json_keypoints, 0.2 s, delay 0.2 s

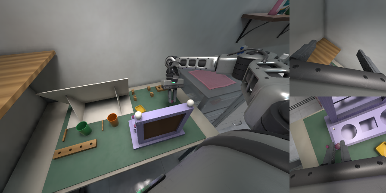R 365 -357 159, -46 17 -87, 35 94 0, 15. L 533 146 806, 85 27 -45, 30 -95 0, 110. Base. Head -29 46. Camera 111 -38 575, 61 -33 -72, -48 -88 0
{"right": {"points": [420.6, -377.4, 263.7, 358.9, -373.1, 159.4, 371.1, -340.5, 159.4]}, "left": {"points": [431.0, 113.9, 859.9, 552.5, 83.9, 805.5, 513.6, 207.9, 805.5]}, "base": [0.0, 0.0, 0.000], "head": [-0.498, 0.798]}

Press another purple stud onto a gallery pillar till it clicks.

{"right": {"points": [416.5, -367.2, 229.6, 356.2, -364.4, 125.4, 360.5, -344.8, 125.3]}, "left": {"points": [431.3, 113.8, 859.8, 552.8, 83.7, 805.4, 514.0, 207.8, 805.4]}, "base": [-0.3, 0.0, 0.000]}
